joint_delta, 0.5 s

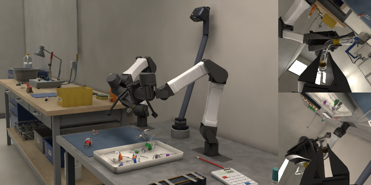R joints 25 -17 135 10 20 -84, 290 -34 1035, -15 97 -21, -64 -26 -73, 14. L joints 31 -8 131 -28 28 20, 284 -20 1080, -6 -100 -4, 91 -4 -42, 18. Camera 1057 1299 1331, -51 -85 -14, -85 52 1

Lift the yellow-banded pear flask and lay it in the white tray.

R499500494498499503497 L500503495512490490496
